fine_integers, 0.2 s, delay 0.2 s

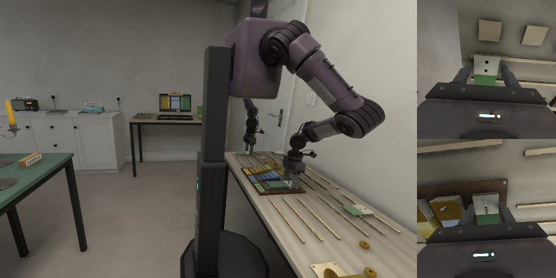R 272 -77 34, 0 0 -100, 0 -100 0, 55. L 230 377 21, 0 0 -100, 1 -100 0, 69. Base. Camera -266 -824 478, 16 95 -28, 99 -15 4
27237,-7720,3352,31381,68,-19,5490,23034,37722,2093,31388,80,-1,6919,0,0,0

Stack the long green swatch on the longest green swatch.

27247,-7700,2882,31414,79,51,4492,23063,37734,2110,31386,88,24,6919,4,2,0
